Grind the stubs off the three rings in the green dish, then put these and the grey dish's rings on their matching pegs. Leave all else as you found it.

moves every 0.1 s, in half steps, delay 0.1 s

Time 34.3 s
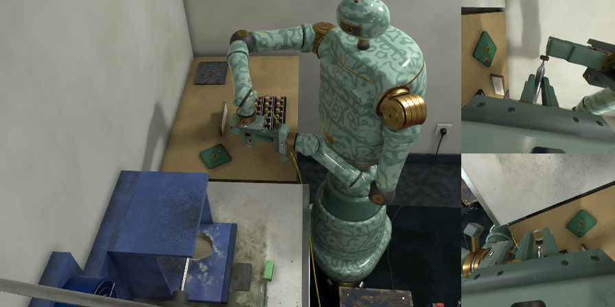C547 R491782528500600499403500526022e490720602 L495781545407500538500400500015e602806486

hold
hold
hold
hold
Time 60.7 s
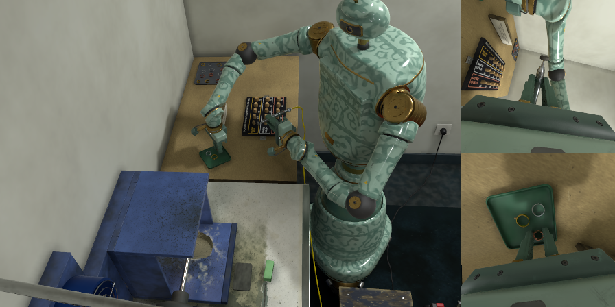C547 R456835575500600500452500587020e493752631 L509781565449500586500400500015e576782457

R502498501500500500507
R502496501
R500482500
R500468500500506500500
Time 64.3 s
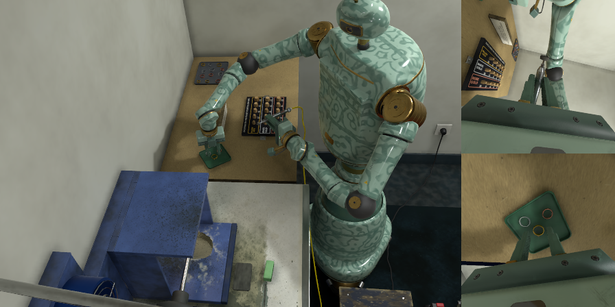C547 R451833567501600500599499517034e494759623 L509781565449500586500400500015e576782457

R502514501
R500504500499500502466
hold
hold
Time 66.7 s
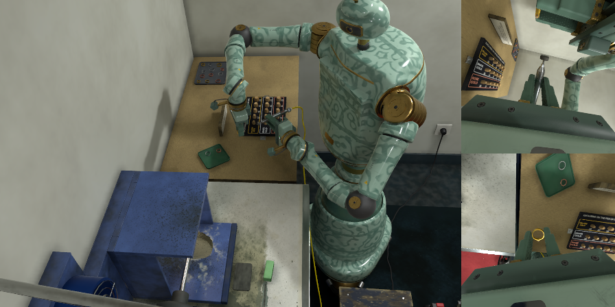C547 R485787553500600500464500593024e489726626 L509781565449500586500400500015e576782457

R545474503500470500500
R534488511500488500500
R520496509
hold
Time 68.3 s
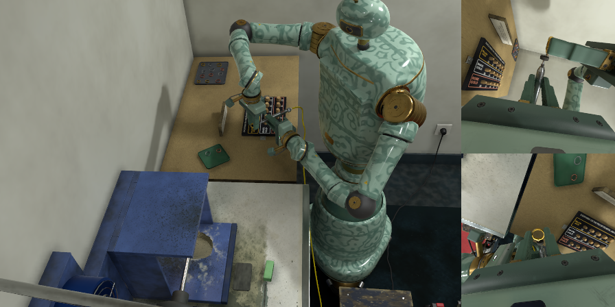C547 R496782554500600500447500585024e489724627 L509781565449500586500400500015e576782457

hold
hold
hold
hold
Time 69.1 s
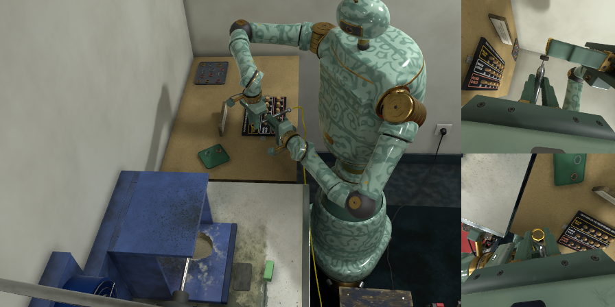C547 R496782555500600500447500585024e489724627 L509781565449500586500400500015e576782457

hold
hold
hold
hold
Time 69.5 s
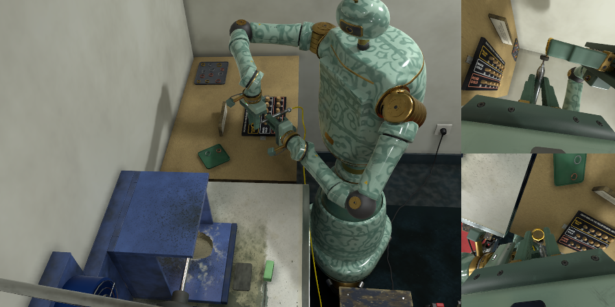C547 R496782555500600500447500585024e489724627 L509781565449500586500400500015e576782457

hold
hold
hold
hold
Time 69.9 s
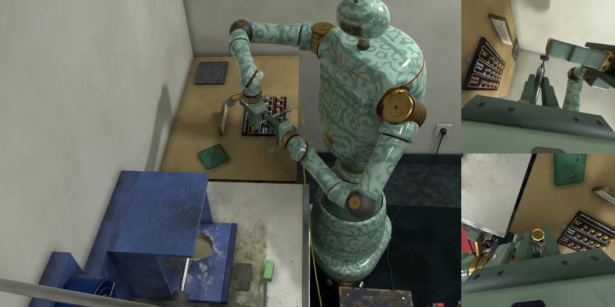C547 R496782555500600500447500585024e489724627 L509781565449500586500400500015e576782457

hold
hold
hold
hold
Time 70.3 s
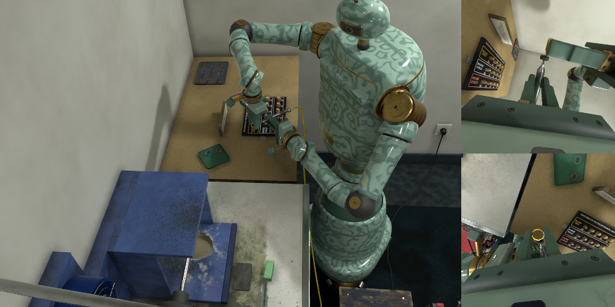C547 R496782555500600500447500585024e489724627 L509781565449500586500400500015e576782457

hold
hold
hold
hold
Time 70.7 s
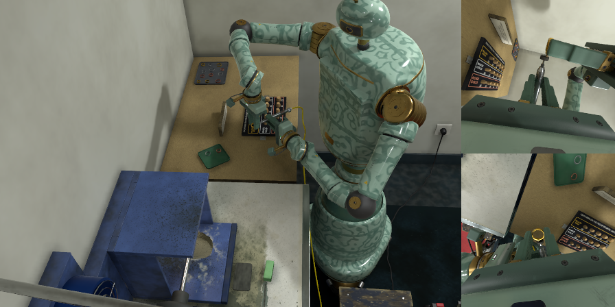C547 R496782555500600500447500585024e489724627 L509781565449500586500400500015e576782457

hold
hold
R502498501
hold
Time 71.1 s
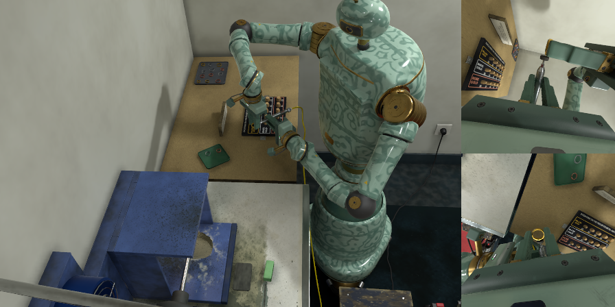C547 R497782555500600500447500585024e489724627 L509781565449500586500400500015e576782457

hold
hold
hold
hold
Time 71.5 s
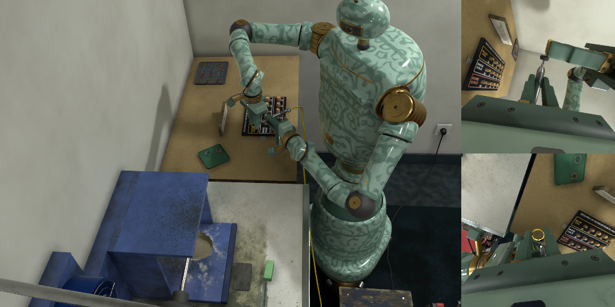C547 R497782555500600500447500585024e489724627 L509781565449500586500400500015e576782457

hold
hold
hold
hold
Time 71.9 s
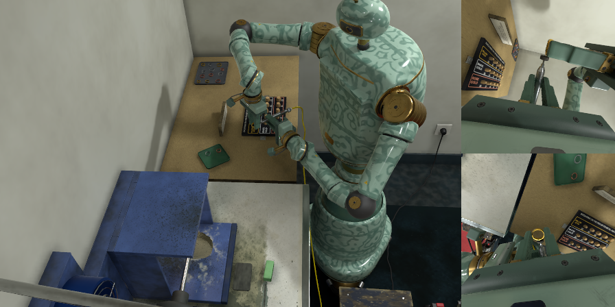C547 R497782555500600500447500585024e489724627 L509781565449500586500400500015e576782457

hold
R483500495
R464500495
R452498519
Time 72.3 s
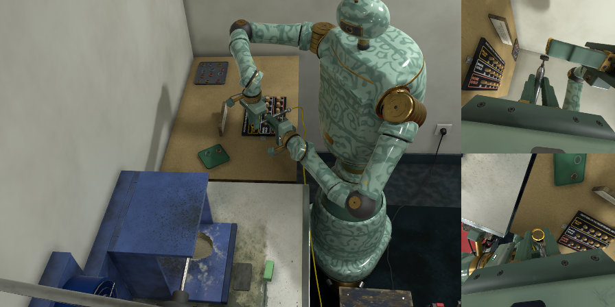C547 R495782554500600500447500585024e489724627 L509781565449500586500400500015e576782457

R444498548
R442500572500498500500
R445502585
R458508592
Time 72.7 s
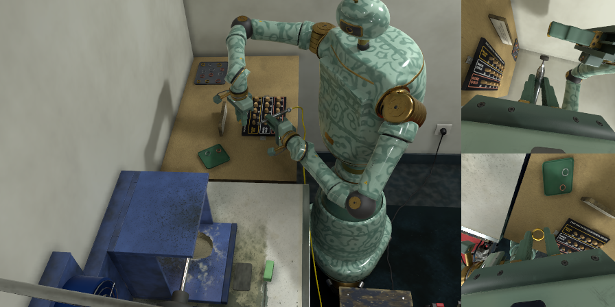C547 R481783565500600499446501584024e492723640 L509781565449500586500400500015e576782457

R473516596
R494524596
R511534594
R524542591502498501500
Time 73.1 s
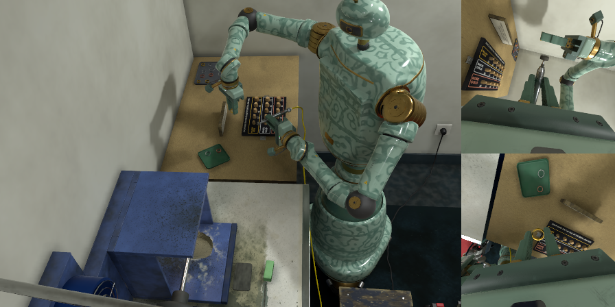C547 R476787586500600499446501584024e501726658 L509781565449500586500400500015e576782457

R534544585
R538546584
R541546583
R541544583
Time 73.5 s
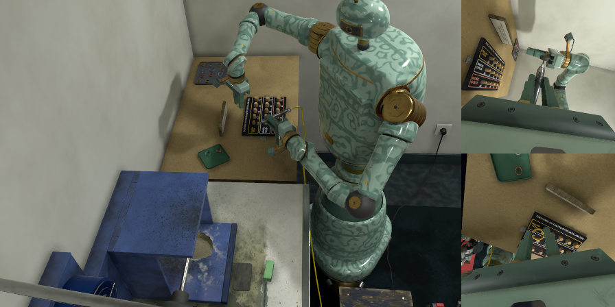C547 R483797606500600500445500584024e514731674 L509781565449500586500400500015e576782457

R538544584
R538546584
R538546584
R539546582500498500500
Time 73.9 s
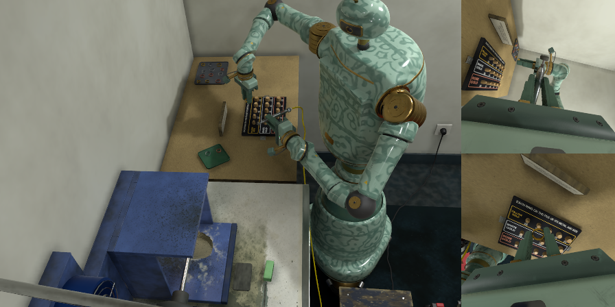C547 R490806622500600500445500584024e527733683 L509781565449500586500400500015e576782457

R537546580
R531550570
R525554554e534502513
R515548531e508506502
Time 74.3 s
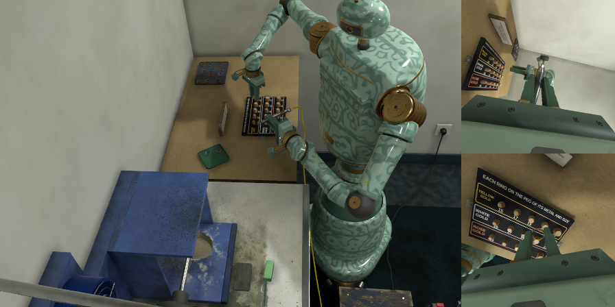C547 R499819641500600499444500583024e544733690 L509781565449500586501400500015e576782457

R505536512e490504497
R501520502e488502497
R500506500500498500500e494502498
Re498502499
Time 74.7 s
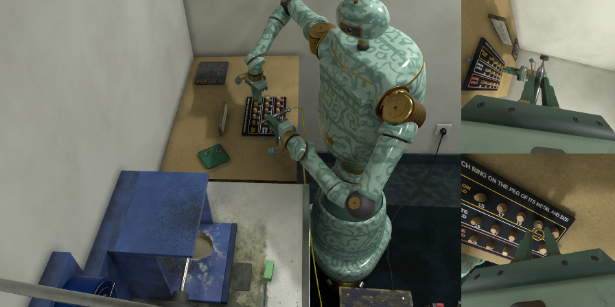C547 R500826644500600500444500583024e543733690 L509781565449500586500400500015e576783457

hold
hold
hold
hold
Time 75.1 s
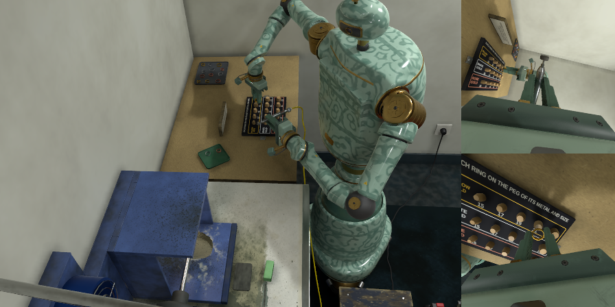C547 R500826644500600500444500583024e543733690 L509781565449500586500400500015e576783457

hold
hold
hold
hold
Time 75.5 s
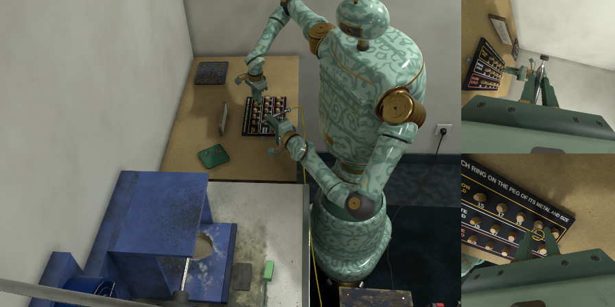C547 R500826644500600500444500583024e543733690 L509781565449500586500400500015e576783457

hold
hold
hold
hold
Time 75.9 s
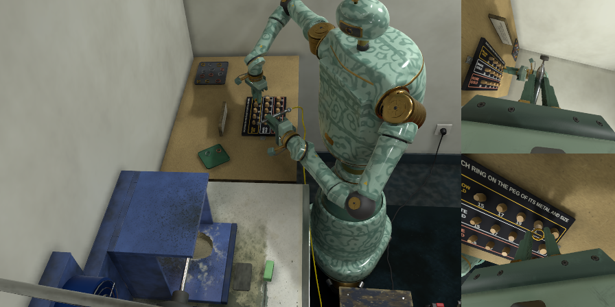C547 R500826644500600500444500583024e543733690 L509781565449500586500400500015e576783457

hold
hold
R495506497 L490498491500490500500
R489514495 L476498481500480500500
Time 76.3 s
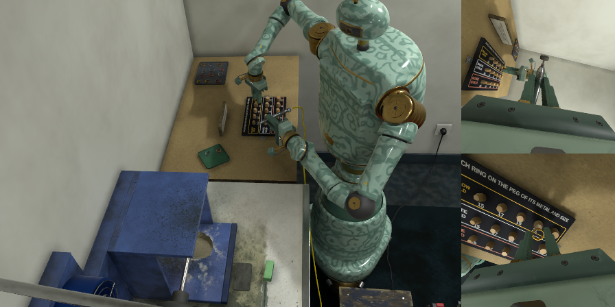C547 R500826644500600500444500583024e542733689 L508781565448500585501400500015e577784457

R491518496 L460498469500468500500
R496520499 L449498458502458501500
R500520500 L441498450502450501500e568572582
R500518500500500500510 L436498444500444500500
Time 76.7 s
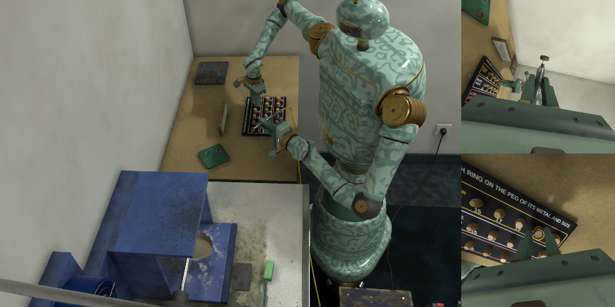C547 R498831643500600500444500583024e538734688 L499781557428500569501400500015e588797469

R500512500500500500507 L442500446500446500500
L449500450502452501500
L462500461502464501500
R501496498 L475500475500476500500
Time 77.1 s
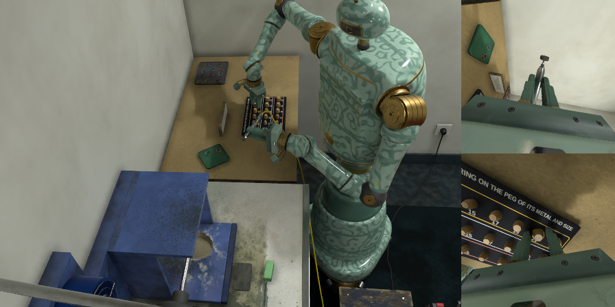C547 R498833643500600500444500583031e537734687 L487781546408500539500400500015e595806489

R501482498 L489498487500488500500
R501464496498500499509
R501444482485500494500e534498511 L500498500502498501500
R495430462471500491500e535500509
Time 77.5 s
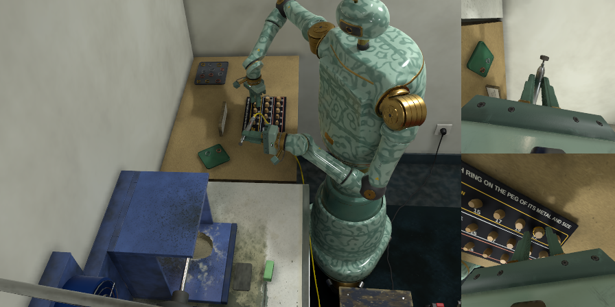C547 R498827642501600498444503583040e541733689 L484781543405500531500400501015e596807493

R491426440462498488500e516500502
R487432422456496485500e495502497
R486438410455498484500
R483440407454498486500
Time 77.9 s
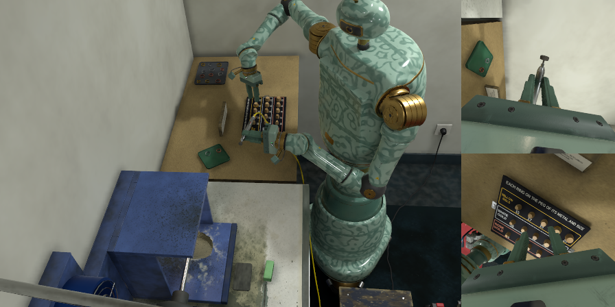C547 R496812628511594469445532577040e541734689 L484781543405500531500400500015e596807493

R483440407454498486500
R485438407454498486500
R483436407454498486500
R482438409454498486500
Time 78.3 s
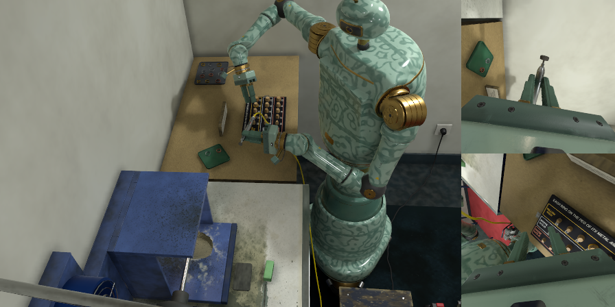C547 R492798608522577440449561560040e532733685 L484781543405500531500400500015e596807493

R482436409454498486500
R482436409454500486500
R482438411454500486500
R485444414458500487500
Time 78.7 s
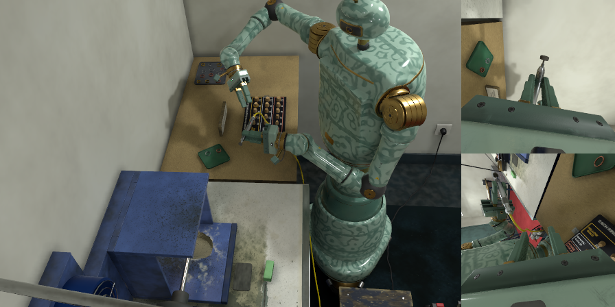C547 R489786590529554421456581538040e524733681 L484781543405500531500400500015e596807493

R494462418467500491500
R504482427479500494500
R511496443488500497500e470504474
R512506462
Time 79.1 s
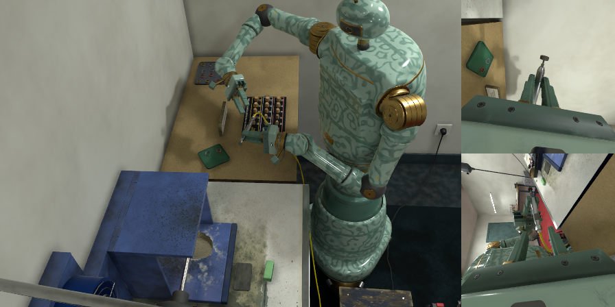C547 R488777571533530410462591516040e513734672 L484781543405500531500400500015e596807493

R507506479
hold
L502498501
hold
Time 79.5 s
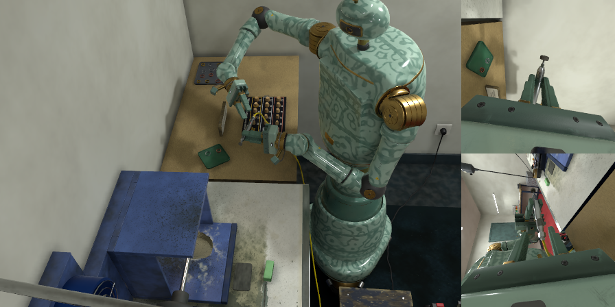C547 R489778567533529410462591516040e511735671 L484781543405500531500400500015e596807493

hold
hold
hold
hold
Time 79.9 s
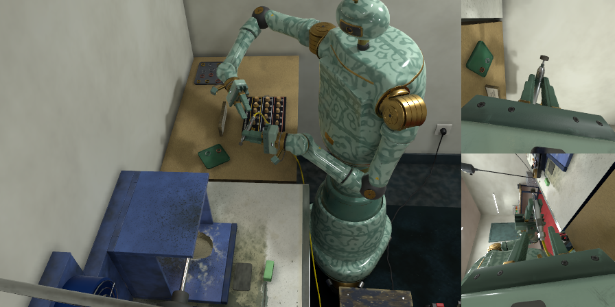C547 R489778567533529410462591516040e511735671 L484781543405500531500400500015e596807493

R504504486500496500500
R507510473500492500500
R508514463500490500500
R508516461500492500500
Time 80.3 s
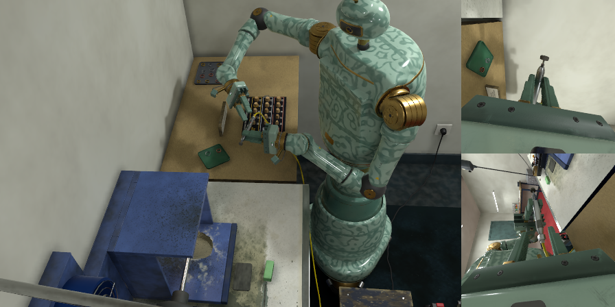C547 R490780563536529411462591514040e507736666 L484781543405500531500400500015e596807493

R510512468500496500500
R510508476500498500500
R507502487
R503500497500500500460
